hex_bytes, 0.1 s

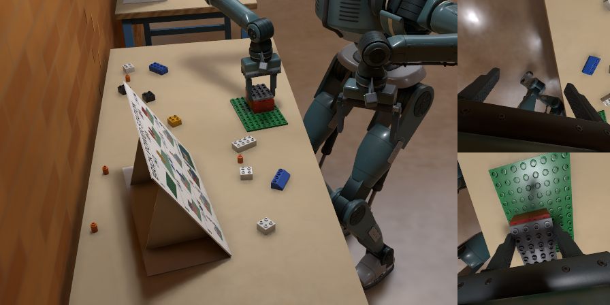R 59 920 1610, 0 100 0, -97 0 -26, 63. L 284 778 1169, 0 100 0, -91 1 41, 110. Base. Camera 977, -3 58 82, 100 4 0

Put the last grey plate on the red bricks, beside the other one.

7FE8067FF80080880085F800800800800800800000800800800
